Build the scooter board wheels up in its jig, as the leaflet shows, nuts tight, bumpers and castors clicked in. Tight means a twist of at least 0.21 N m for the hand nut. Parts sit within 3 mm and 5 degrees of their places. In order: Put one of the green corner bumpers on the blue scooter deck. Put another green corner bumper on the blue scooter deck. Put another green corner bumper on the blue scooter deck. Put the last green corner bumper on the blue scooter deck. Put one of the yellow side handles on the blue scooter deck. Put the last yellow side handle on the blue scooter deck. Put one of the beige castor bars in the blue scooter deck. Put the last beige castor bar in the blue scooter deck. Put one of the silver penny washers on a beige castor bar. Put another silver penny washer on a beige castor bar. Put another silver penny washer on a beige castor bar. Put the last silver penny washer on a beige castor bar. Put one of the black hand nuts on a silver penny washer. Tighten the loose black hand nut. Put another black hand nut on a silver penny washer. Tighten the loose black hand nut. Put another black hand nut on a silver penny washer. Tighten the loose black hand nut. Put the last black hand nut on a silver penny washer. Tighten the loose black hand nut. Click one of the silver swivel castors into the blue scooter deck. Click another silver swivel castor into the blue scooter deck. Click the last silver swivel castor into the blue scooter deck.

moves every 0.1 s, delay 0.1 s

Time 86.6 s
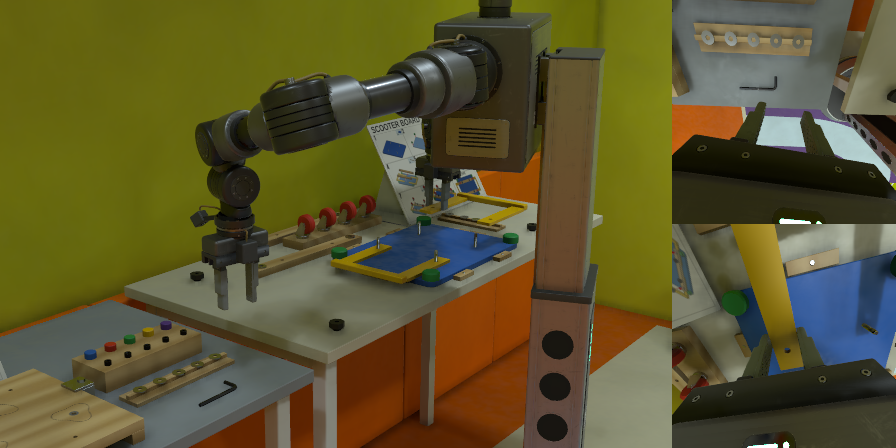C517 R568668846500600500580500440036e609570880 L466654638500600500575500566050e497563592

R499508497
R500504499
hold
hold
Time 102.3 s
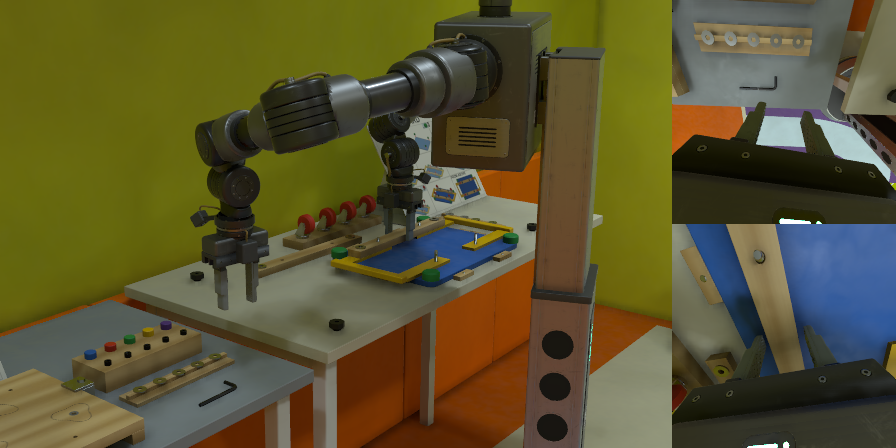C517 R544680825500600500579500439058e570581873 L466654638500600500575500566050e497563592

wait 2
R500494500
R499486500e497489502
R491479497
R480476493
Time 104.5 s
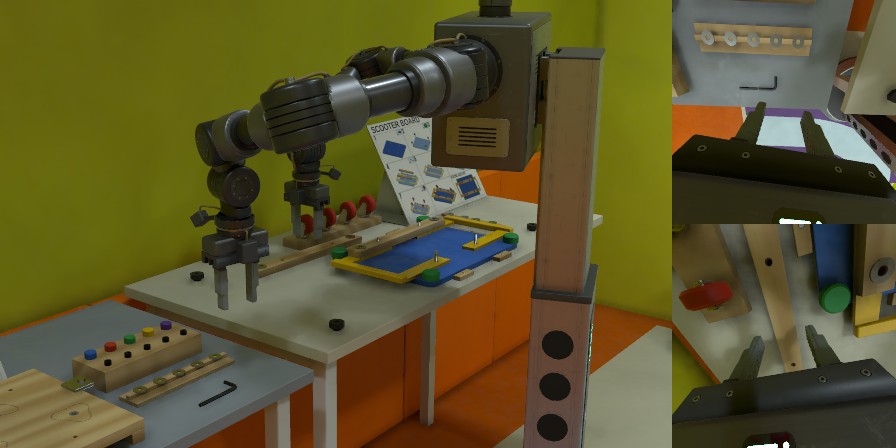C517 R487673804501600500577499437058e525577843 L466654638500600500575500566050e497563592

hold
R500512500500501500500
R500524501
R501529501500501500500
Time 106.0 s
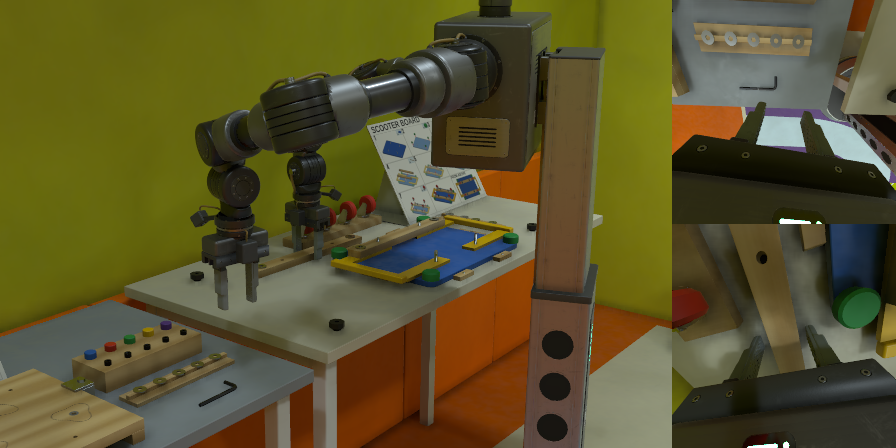C517 R487686805500600500577500436053e526585840 L466654638500600500575500566050e497563592

hold
hold
hold
R501495500
R501486500
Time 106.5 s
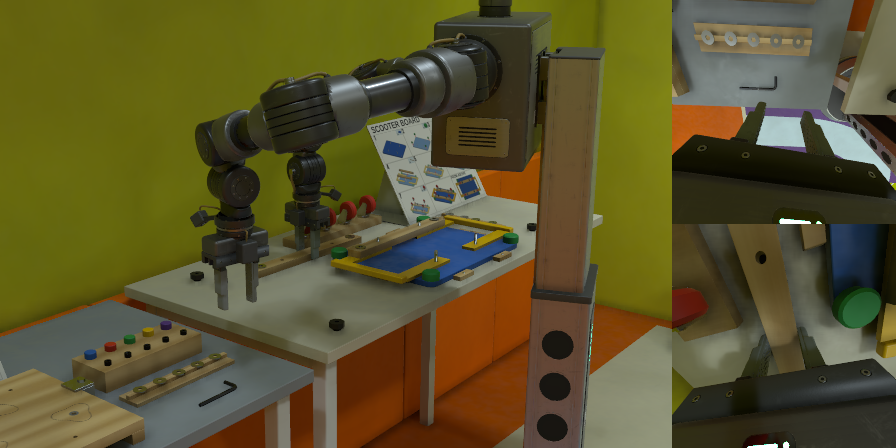C517 R487686804500600500577500436037e526585840 L466654638500600500575500566050e497563592

R500473500
R501460499
R505455499
R511457498e503470513
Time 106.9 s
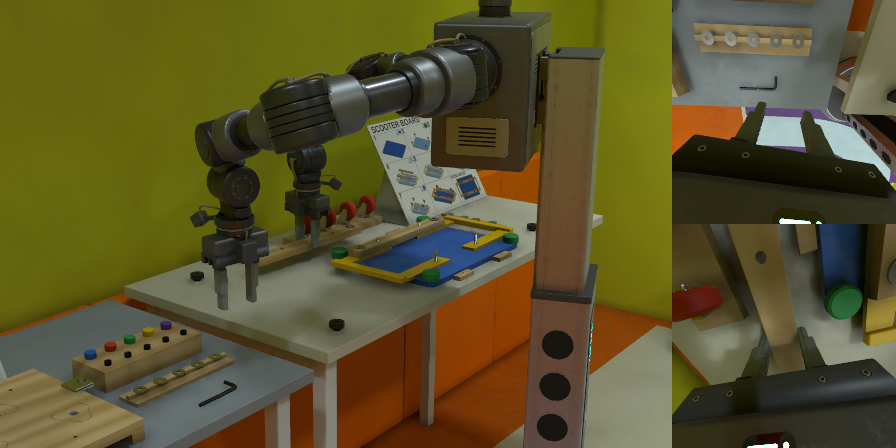C517 R487677804500600500577500436037e526579842 L465654638500600500575500566050e497563592

R515470498e502472510
R517484498e502480507
R514496498
R508501499
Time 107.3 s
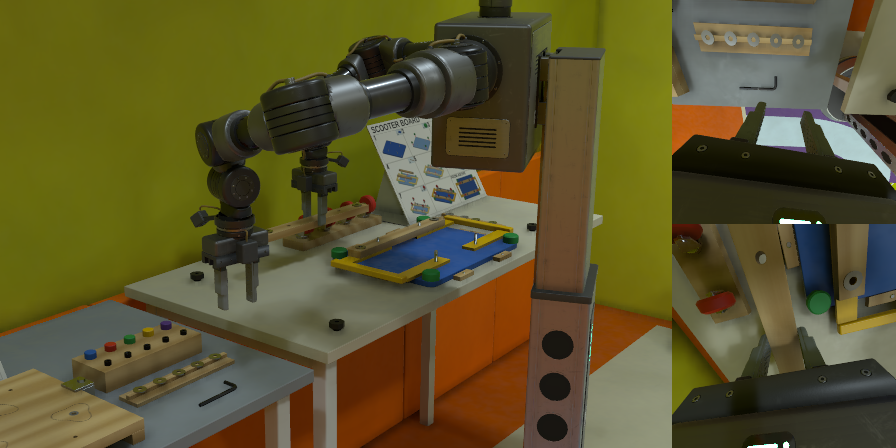C517 R493664804500600500577500436037e527569847 L466654638500600500575500566050e497563592

R503502500
R501501500
hold
hold
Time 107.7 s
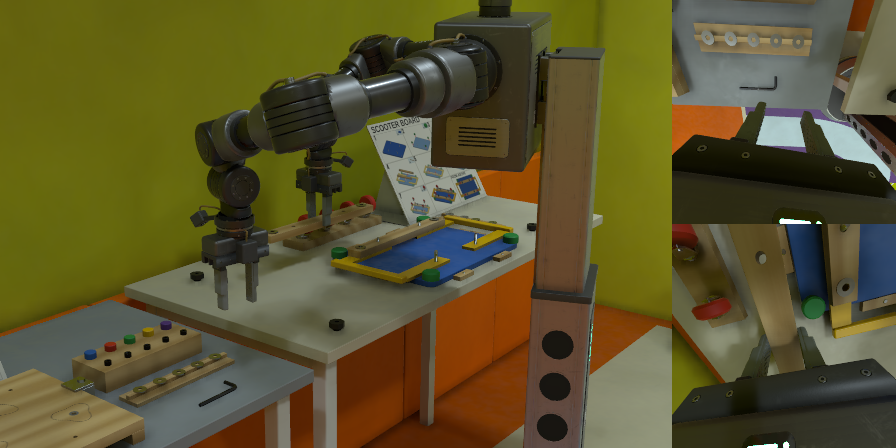C517 R495665803500600500577500436037e527569847 L466654638500600500575500566050e497563592

hold
B500500497
B500500489
B500500477
B500500464
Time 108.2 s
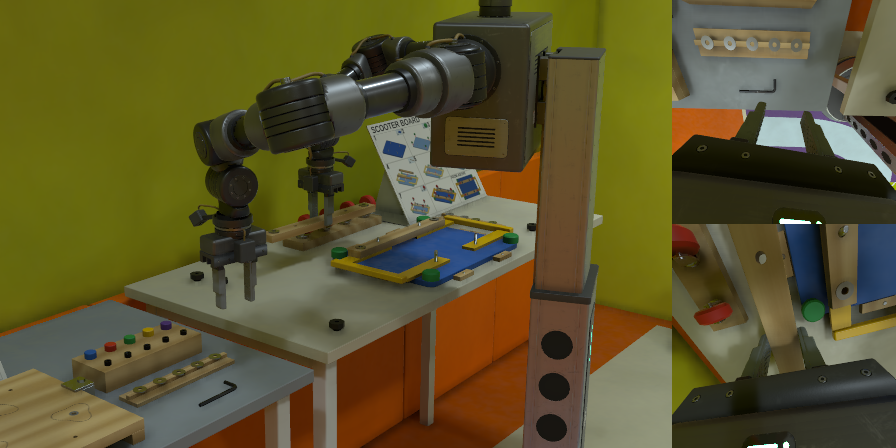C517 R497664806500600500574500433037e531569849 L463655642500600500577500564050e493563595

R501500502 L500499502 B500500453
L500499503 B500500443
B500500436
R501499501 B500500429
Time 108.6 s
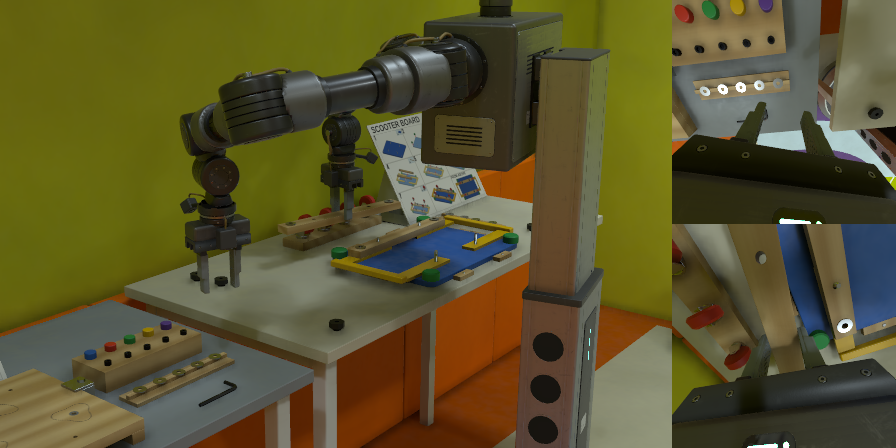C517 R513665822500600500562500422037e554569859 L452654666500600500586500550050e474563614

L500500500 B500500425
B500500422
R501499500 B500500422
B500500425
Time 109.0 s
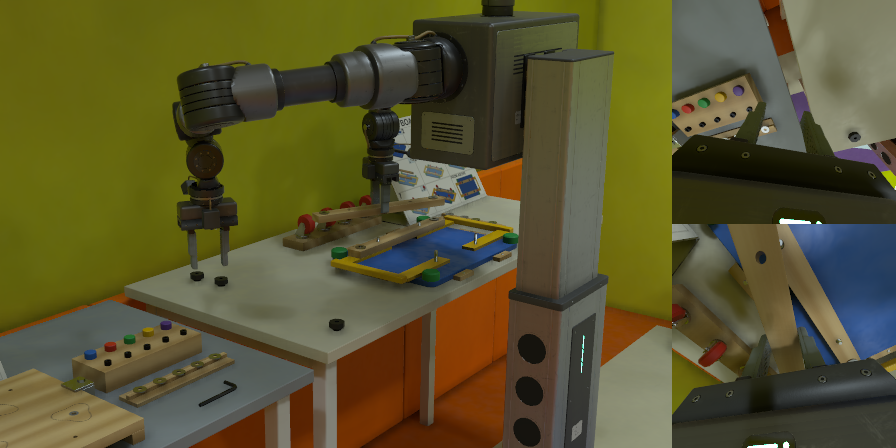C517 R539665839500600500543500410037e587569865 L444655701500600500596500529050e453563646

B500500429
B500500435
B500500441
B500500450
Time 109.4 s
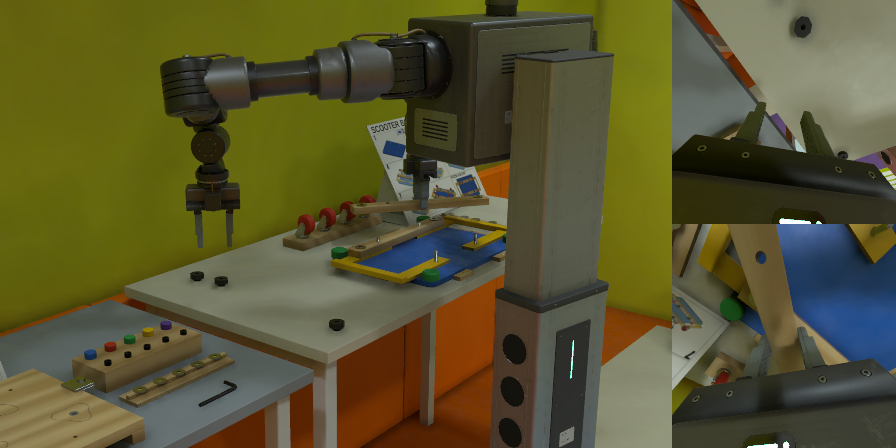C517 R564664848500600500524500403037e617569864 L443654732500600500600500510050e441563676

R499499499 B500500462
L500500498 B500500474
B500500486
R498499499 L499500497
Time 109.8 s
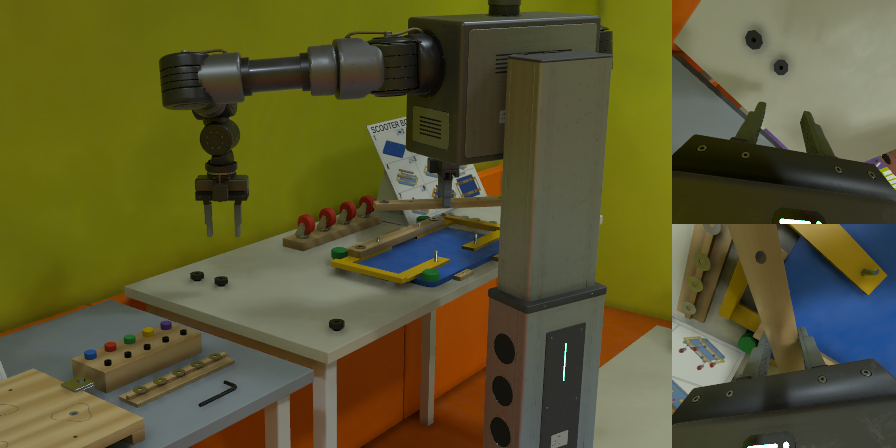C517 R575665850500600499516500401037e629569862 L445654745500600500600500501050e438563689

hold
hold
hold
hold
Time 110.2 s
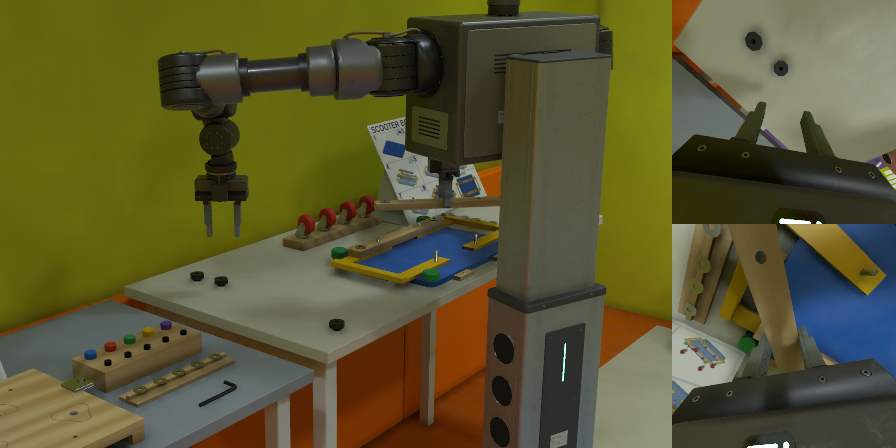C517 R575664850500600500516500401037e628569862 L445654744500600500600500501050e438563689

R500496493500497500500
R499493484500494500500
R498492472500487500500
R498493462500481500500
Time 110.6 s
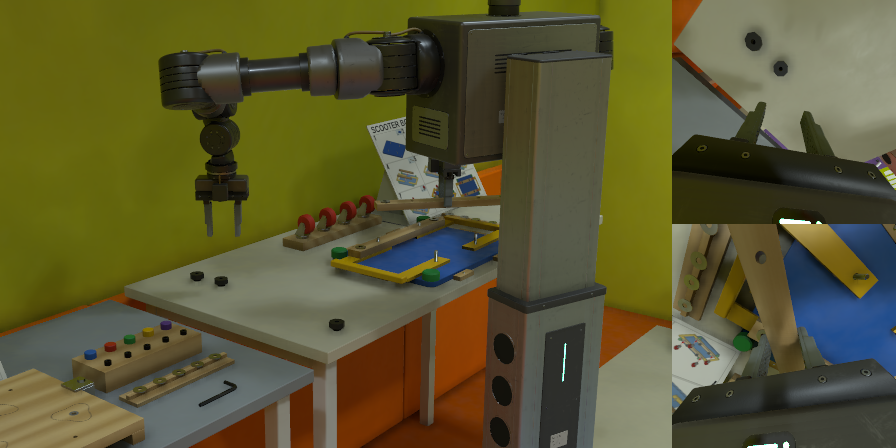C517 R575663844500600500524500403037e627569861 L445654744500600500600500501050e438563689

R498495453500473500500e477490497
R498498446500467500500e467490494
R498501445500466500500e465497492
R499505447500469500500e465508489
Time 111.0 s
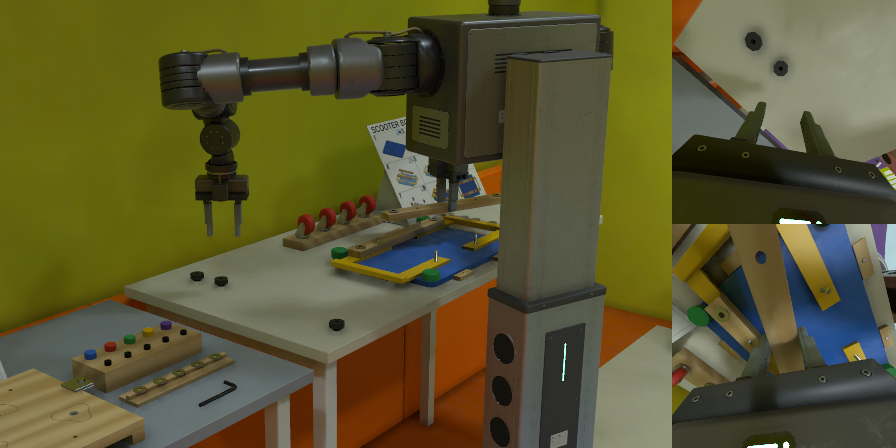C517 R574662827500600500557500418037e619566860 L445654744500600500600500501050e438563689

R499510456500476500500e469512489
R500515467499484500500e476518488
R500516479499492500500e486517492
R500515490
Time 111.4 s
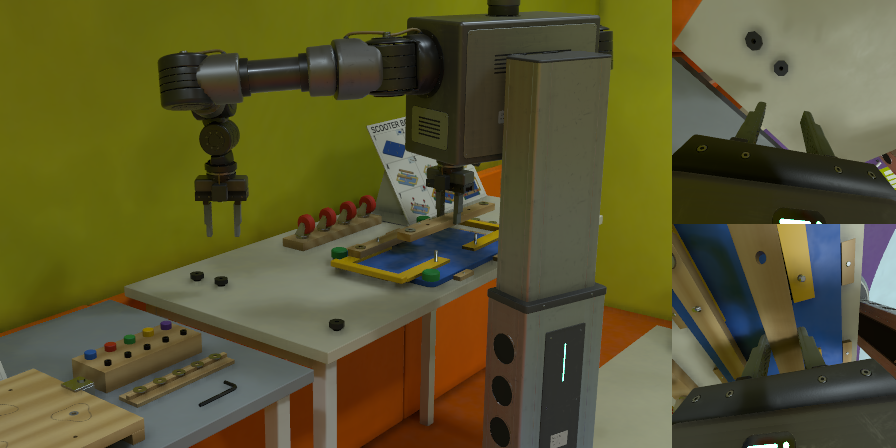C517 R574667810500600500579500439037e606572855 L445654744500600500600500501050e438563689

R500510497
R500505500
R500502500
hold
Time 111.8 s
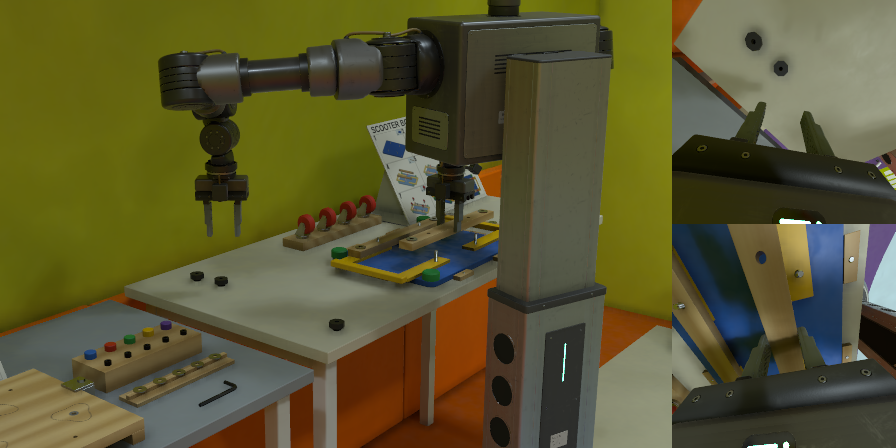C517 R574670809500600500579500439037e606575854 L445654744500600500600500501050e438563689

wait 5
R501499499
R501500497
R502500495
R503500493
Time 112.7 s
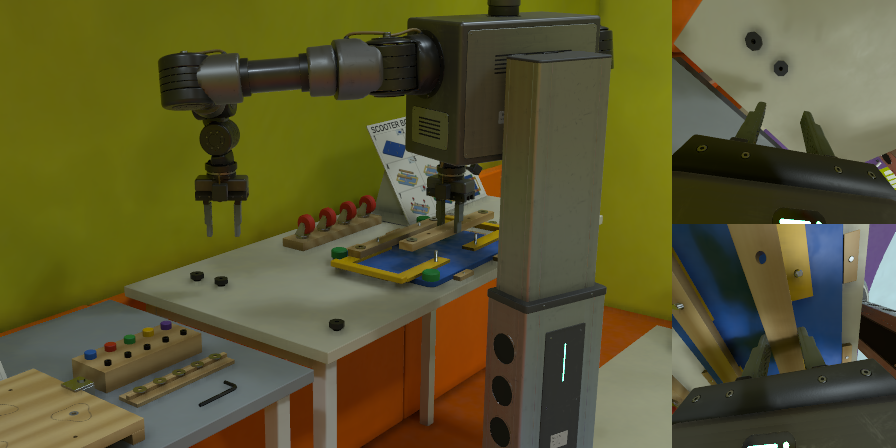C517 R574670809500600500579500439037e606575854 L445654744500600500600500501050e438563689

R503499493
R502499494
R502500494
R502500494
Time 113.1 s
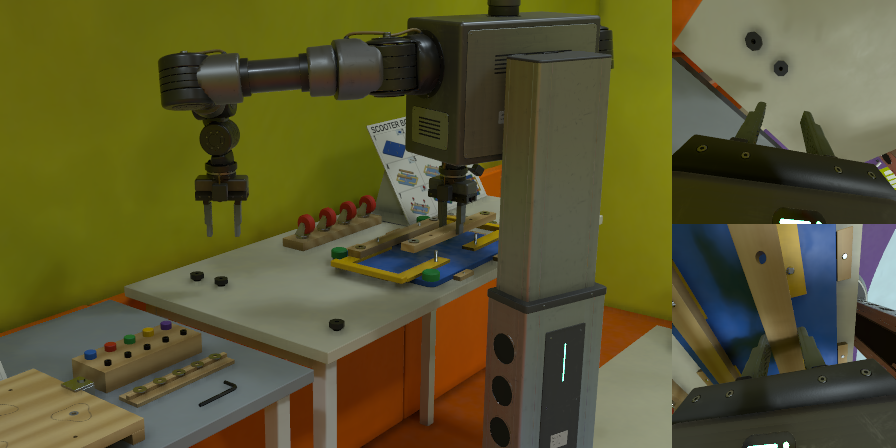C517 R575670806500600500579500439037e604576853 L445654744500600500600500501050e438563689

R503500494
R503500494
R503500494
R502500494
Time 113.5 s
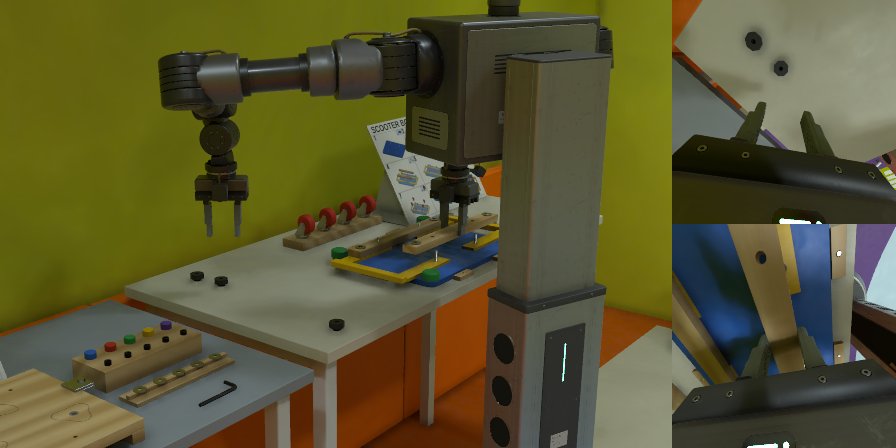C517 R576671804500600500579500439037e603577853 L445654744500600500600500501050e438563689

R502500494
R502500494
R503500494
R503500494
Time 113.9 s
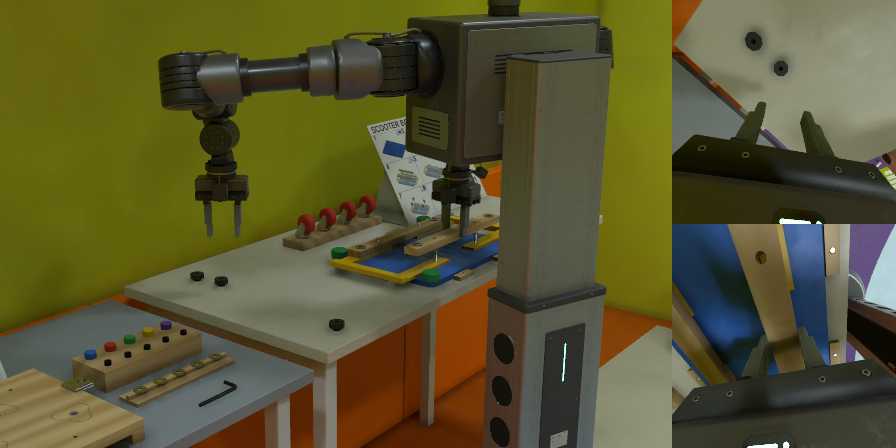C517 R577671802500600500579500439037e601578852 L445654744500600500600500501050e438563689

R503501494
R502503496
R501505498
R500505500
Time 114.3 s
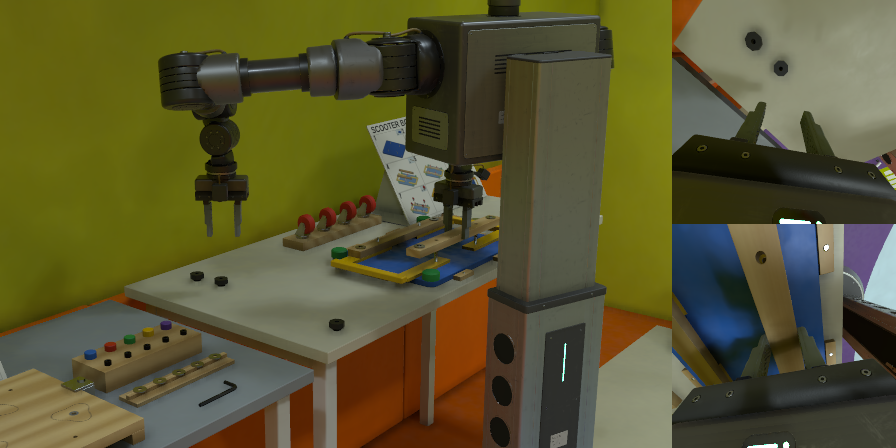C517 R578672800500600500579500439037e601580851 L445654744500600500600500501050e438563689

R500505500
R500506500
R500506500
R500506500
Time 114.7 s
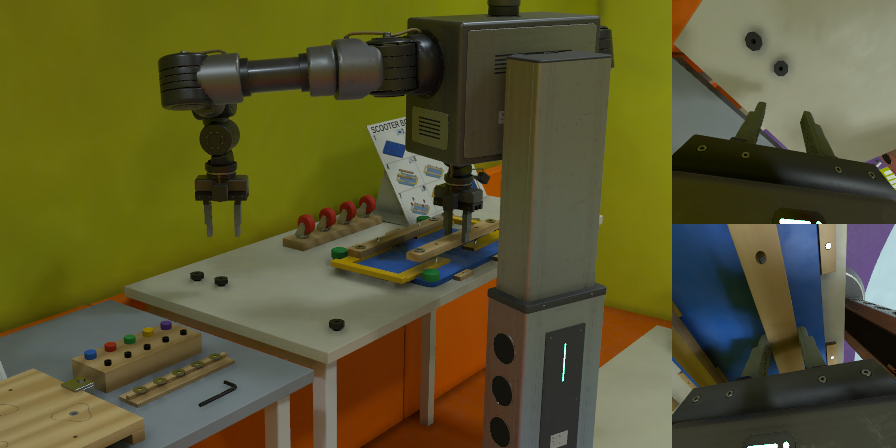C517 R578674800500600500579500439037e601582851 L445654744500600500600500501050e438563689

R500505500
R501505500
R501505500
R500506500
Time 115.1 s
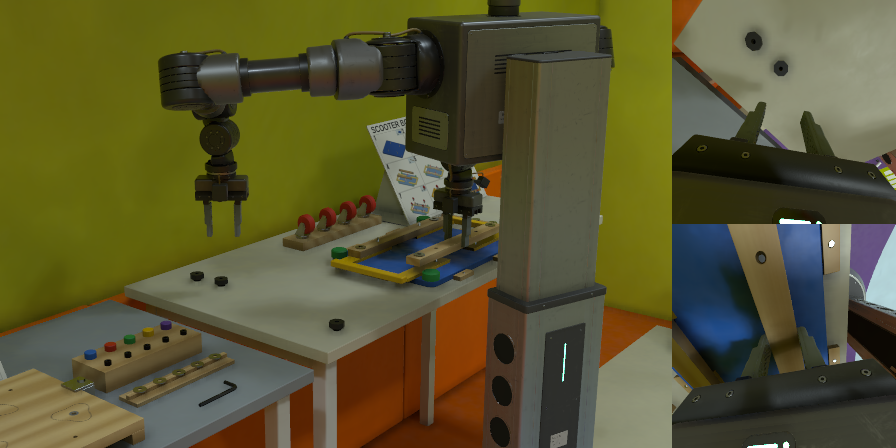C517 R578677800500600500579500439037e602584850 L445654744500600500600500501050e438563689

R500506500
R500506500
R500505500
hold
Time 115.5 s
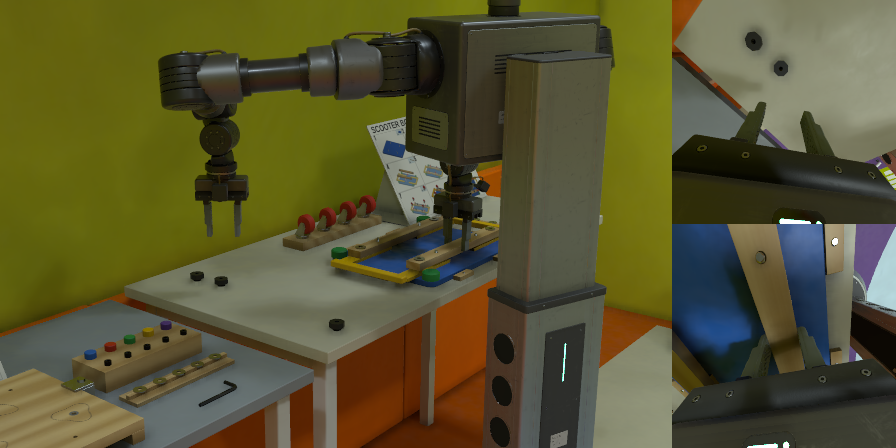C517 R578679800500600500579500439037e603586850 L445654744500600500600500501050e438563689

hold
hold
R501500500500500500514
hold
hold
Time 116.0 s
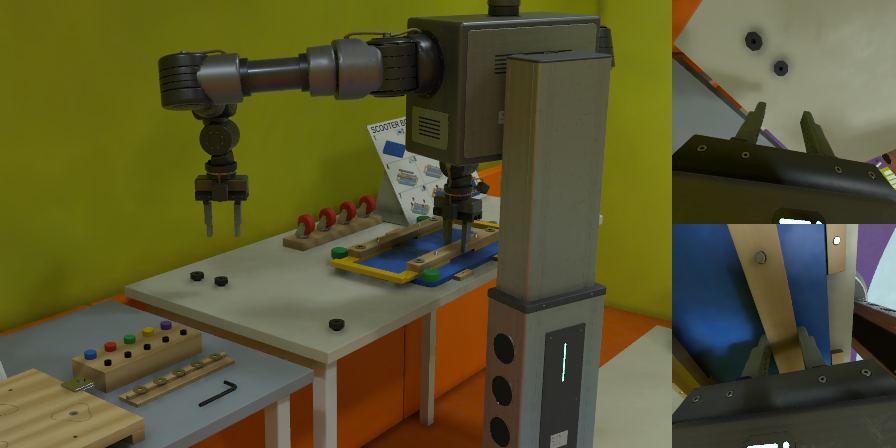C517 R578680800500600500579500439037e603586850 L445654744500600500600500501050e438563689

hold
hold
hold
R500497499
R500488500
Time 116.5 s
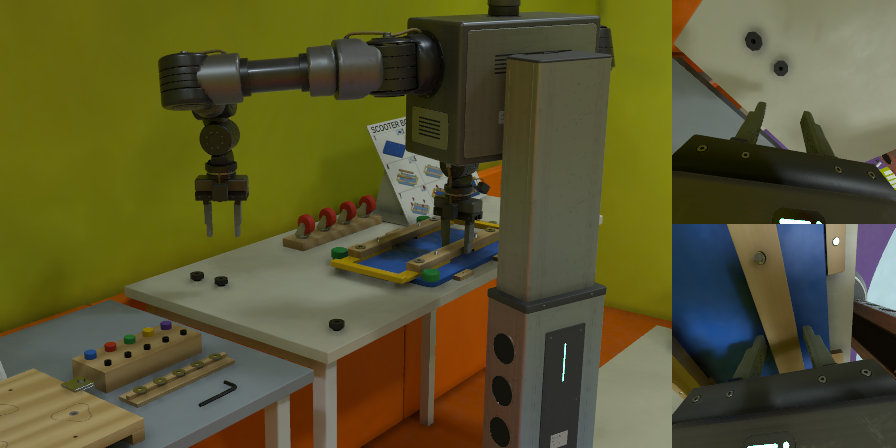C517 R578680800500600500579500439051e603586850 L445654744500600500600500501050e438563689

R500479504500502500500
R503472517500509500500
R506472533500518500500
R510477552500527500500
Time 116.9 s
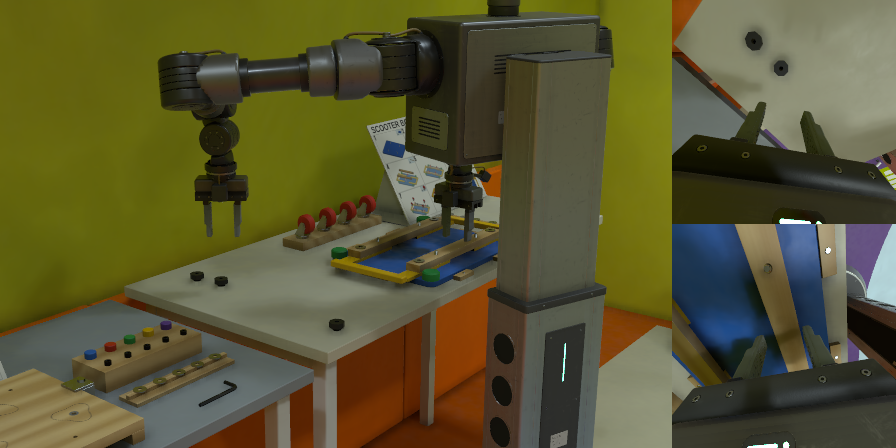C517 R579670806500600500571500430051e607577854 L445655744500600500600500501050e438563689

R513484563500535500500e555474521
R514489569500541500500e556476517
R513492570500544500500e551483511
R512494569500545500500
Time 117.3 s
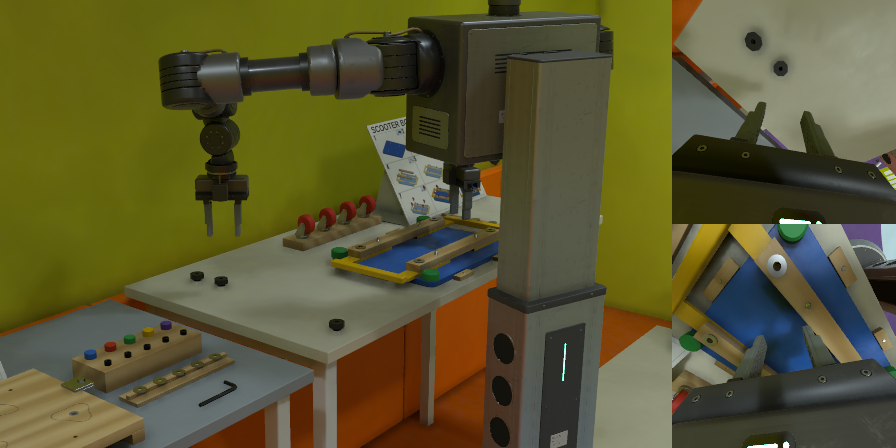C517 R583665829500600500533500406051e623569861 L445654744500600500600500501050e438563689

R513496569500546500500
R513498570500545500500
R513499569501541500500
R513501567501536500500
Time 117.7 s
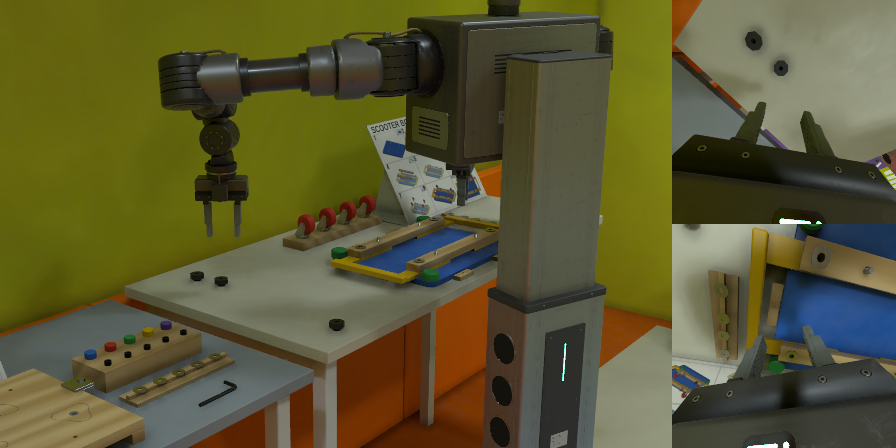C517 R588664860500600499465499406051e641566863 L445654744500600500600500501050e438563688

R512504562501528500500
R510508553501518500500
R508512542501510500500
R505515527
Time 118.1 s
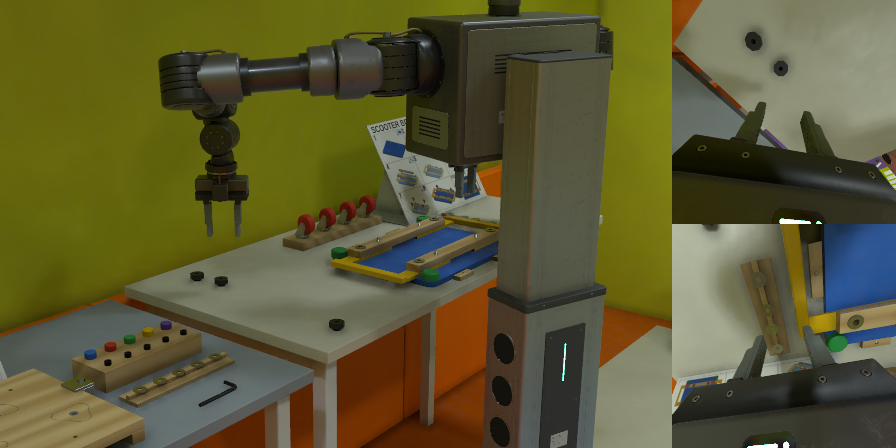C517 R592667882500600500439500421051e642568863 L445654744500600500600500501050e438563689

R503515514
R500511505
R500506501
hold
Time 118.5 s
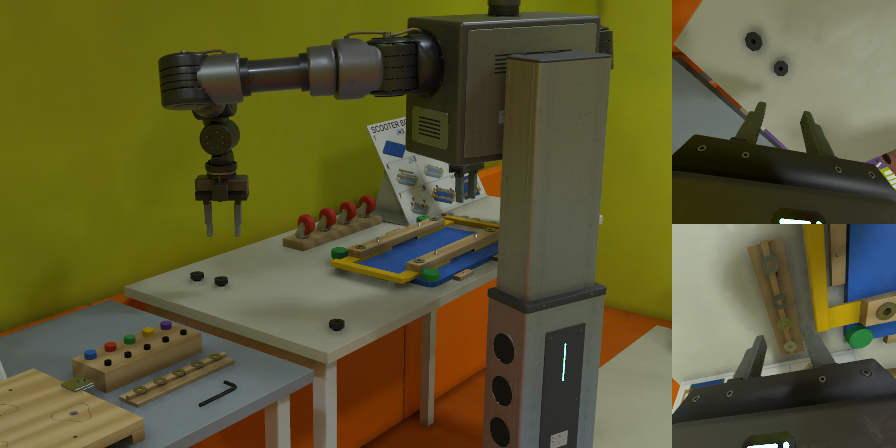C517 R592671885500600500439500421051e640571862 L445654744500600500600500501050e438563689

R500500500500500500500
hold
hold
R499512500500500500493
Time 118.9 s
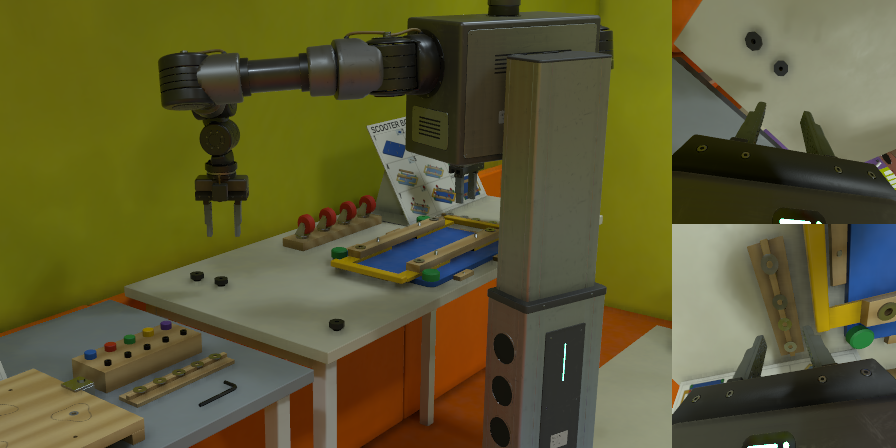C517 R592671886500600500439500421051e640571862 L445654744500600500600500501050e438563689

R499524500
R499529499
R500525500 L500500500
R500518500
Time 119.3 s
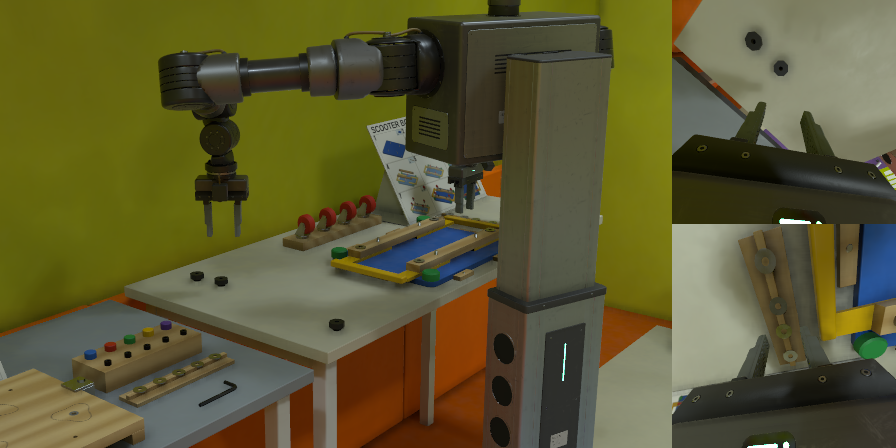C517 R592681886500600500439500421044e636577861 L445654744500600500600500501050e438563689

R500511500
hold
hold
hold
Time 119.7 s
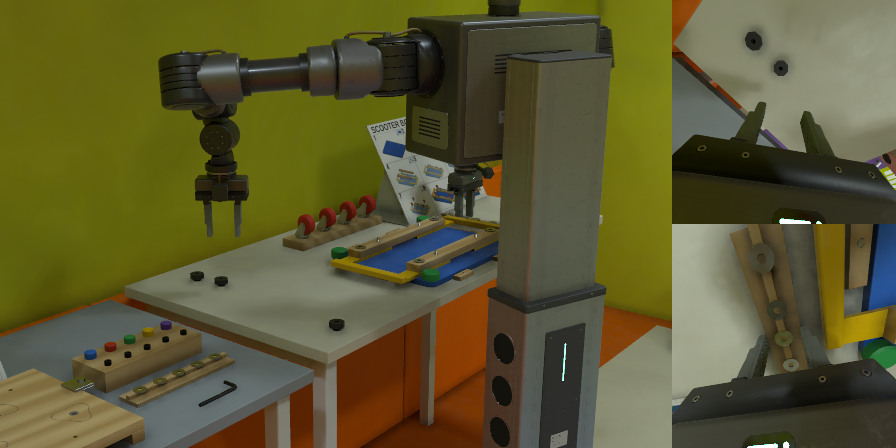C517 R592684886500600500439500421044e635579861 L445654744500600500600500501050e438563688

hold
hold
R501500500
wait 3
R500500500500500500471
hold
hold
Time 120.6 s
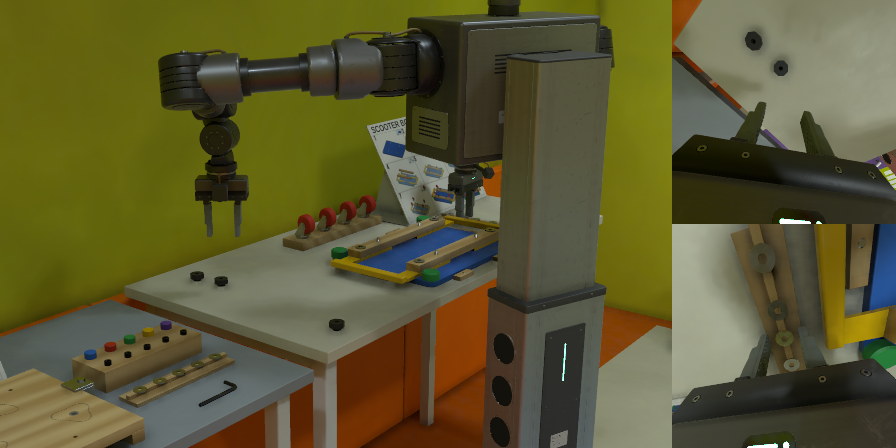C517 R592684886500600500439500421025e636579861 L445654744500600500600500501050e438563688

hold
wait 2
R500495500500499500500
R500486499500498500500
R496475495500492500500e505479504
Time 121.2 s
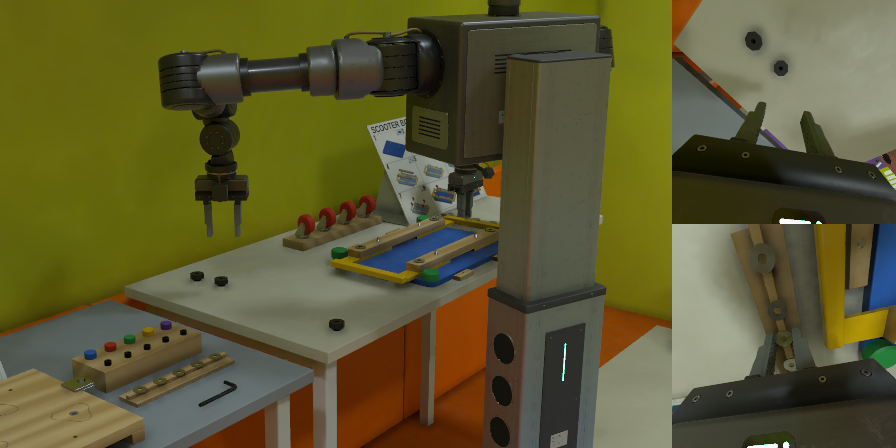C517 R592683886500600500439500420023e636578861 L445654744500600500600500501050e438563688

R489468486500482500500
R479467475500470500500
R470473463500460500500
R464481457499454500500
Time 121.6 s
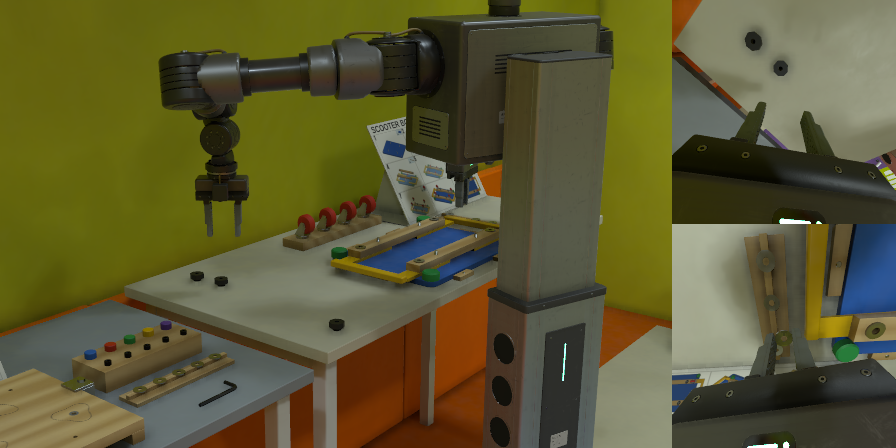C517 R587671879500600501465500406023e635568863 L445654744500600500600500501050e438563688

R463487455499451499500
R463492456500452499500
R463496455500455500500
R466500457499462500500
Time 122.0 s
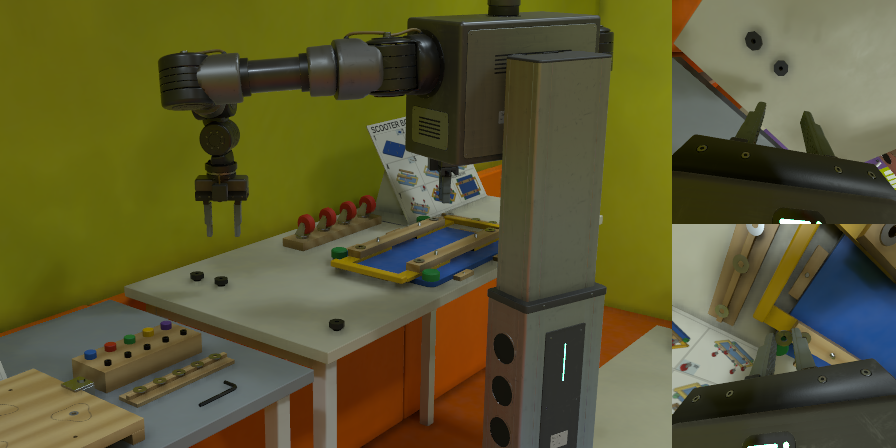C517 R572666861500600501530500405023e622564861 L445654744500600500600500501050e438563688

R471506463499473500500
R478512473500484500500e471505491
R486515484500493501500
R493513493
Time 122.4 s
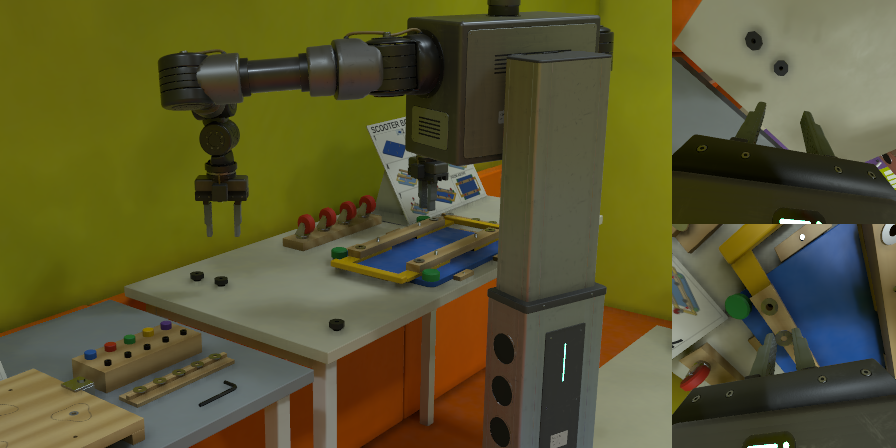C517 R562669847500600500560500420023e610565857 L445654744500600500600500501050e438562689

R499510497
R500505500
hold
hold
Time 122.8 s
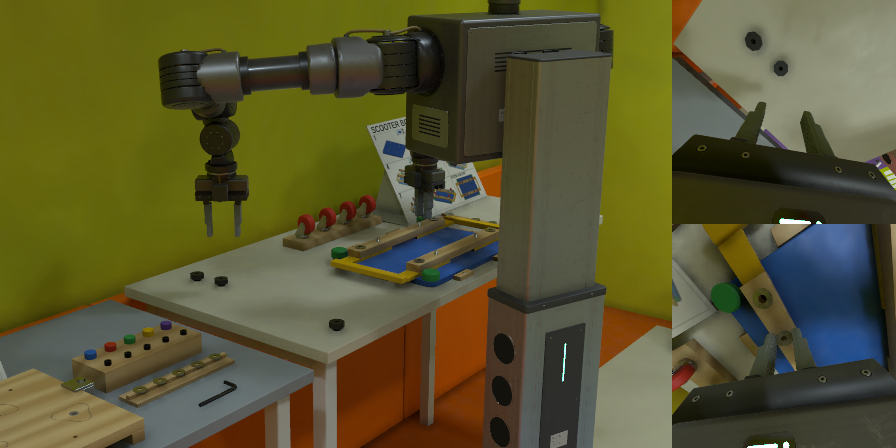C517 R561672846500600500561500420023e610567857 L445654744500600500600500501050e438562689

hold
hold
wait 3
R499500499
R498501497
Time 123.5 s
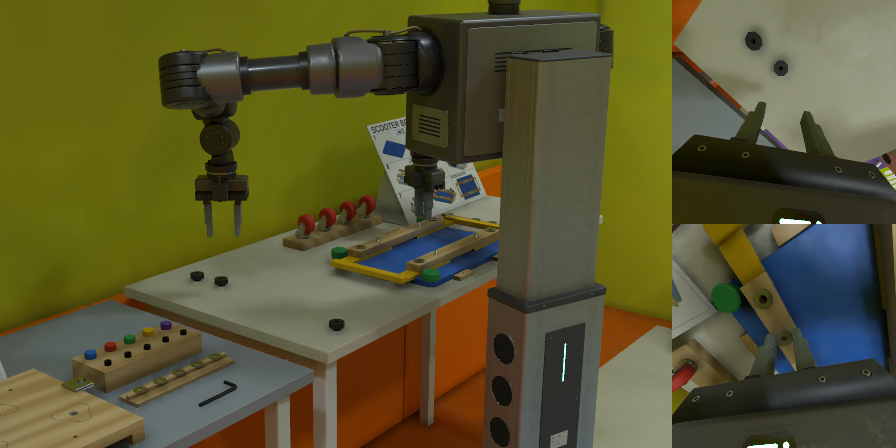C517 R561672846500600500561500420023e610567857 L445654744500600500600500501050e438562689

R496501495
R496502495
R496502496
R497503496
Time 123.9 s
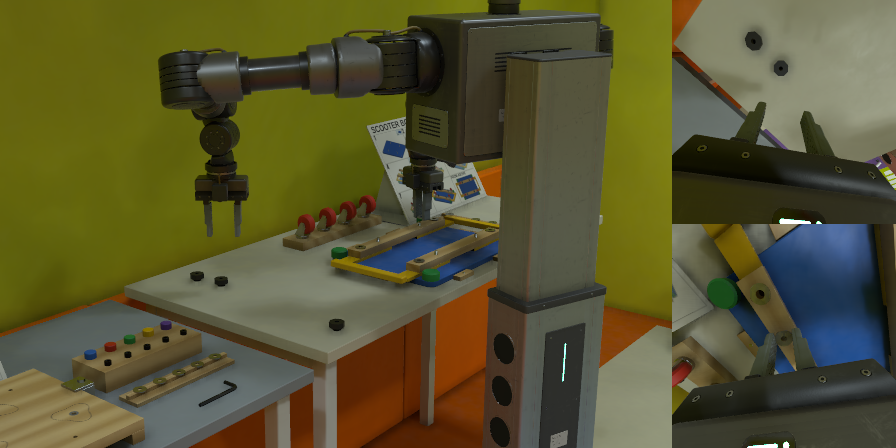C517 R559673844500600500560500420023e608568856 L445654744500600500600500501050e438562689

R497503496
R498504497
R499505499
R500506500
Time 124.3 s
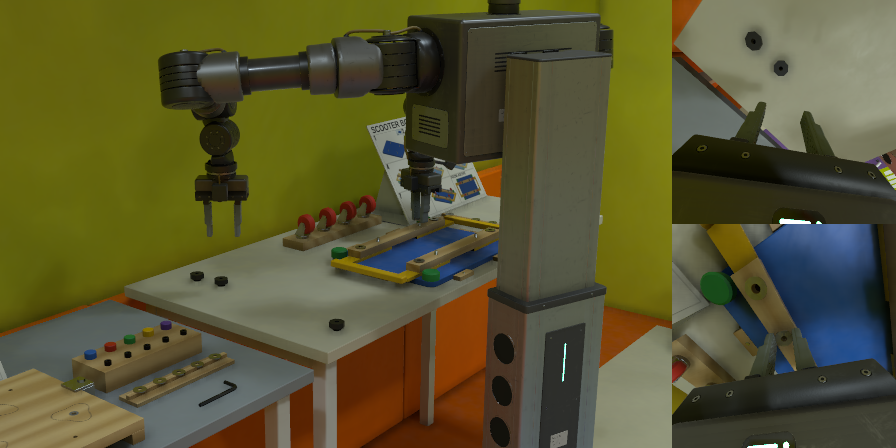C517 R558674843500600500560500420023e607570856 L445654744500600500600500501050e438562689

R500506500
R500504500
R500502500
hold
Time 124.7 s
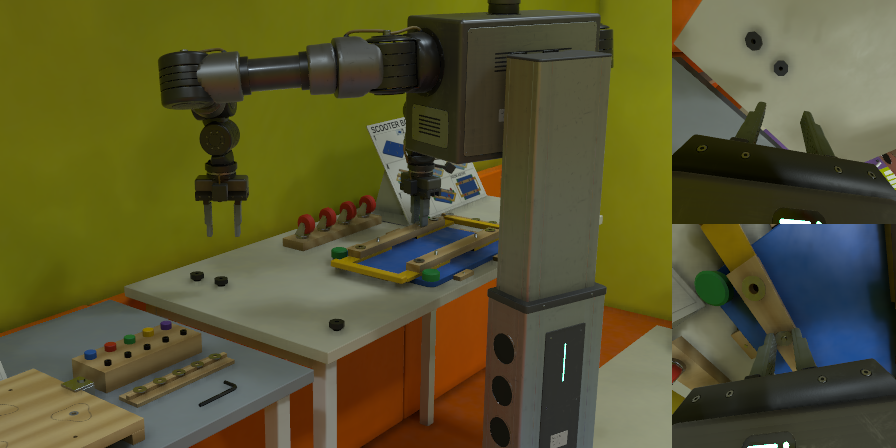C517 R558676843500600500561500420023e607571855 L445654744500600500600500501050e438562689

hold
R501500500500500499521
hold
R500500500
hold
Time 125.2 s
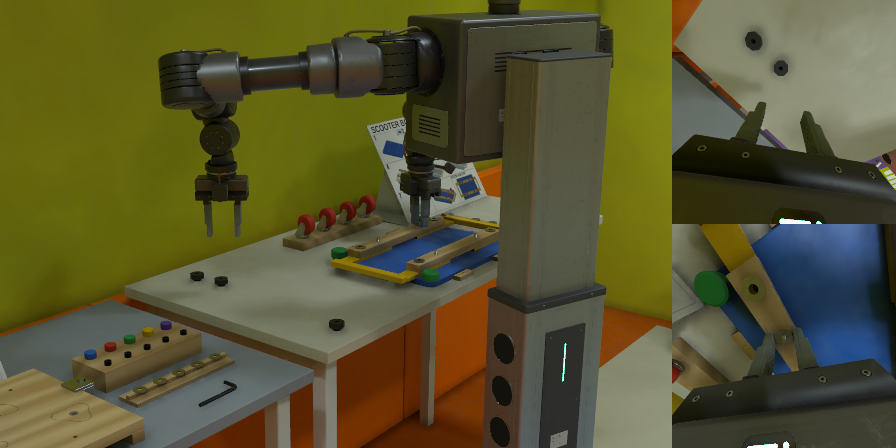C517 R558676843500600500561500420041e606571855 L445654744500600500600500501050e438562689

hold
R501493500
R501484501500501500500
R506478512500509501500
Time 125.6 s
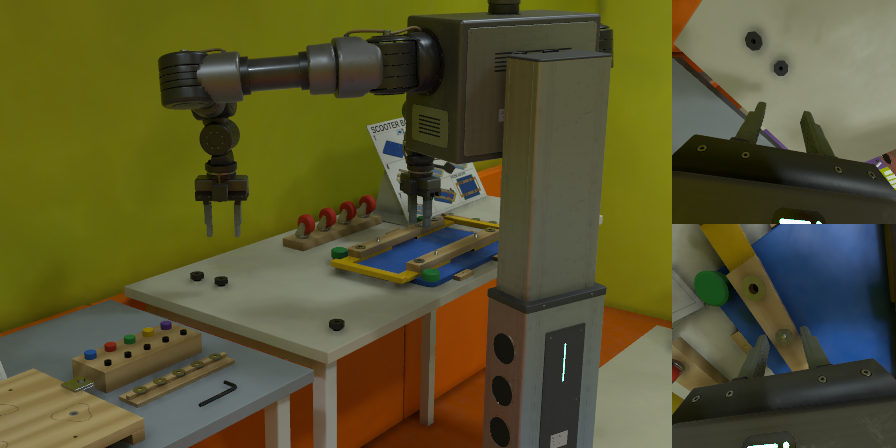C517 R558676843501600500561500420044e606570855 L445654744500600500600500501050e438562689

R514478527500519501500
R523483542500532500500
R527487551500542500500
R528491554500547500500
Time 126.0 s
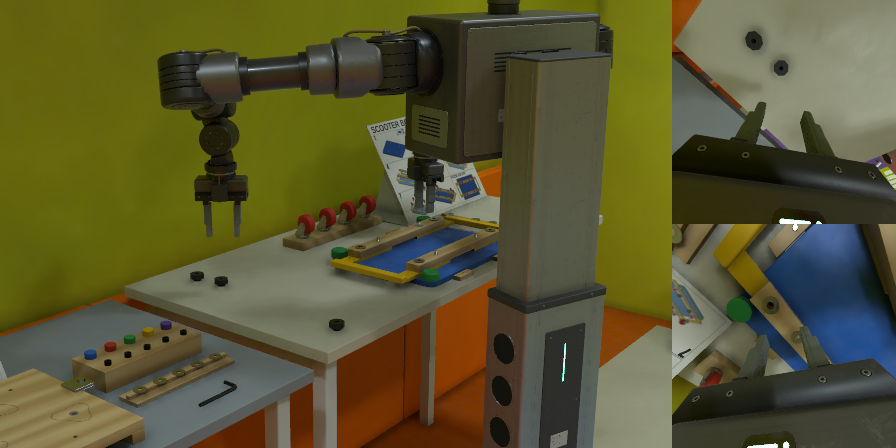C517 R564667855500600500533500405044e617565860 L445654744500600500600500501050e438562689

R528493553500549500500
R527496552500548500500
R528498552500545500500
R525502549500537500500
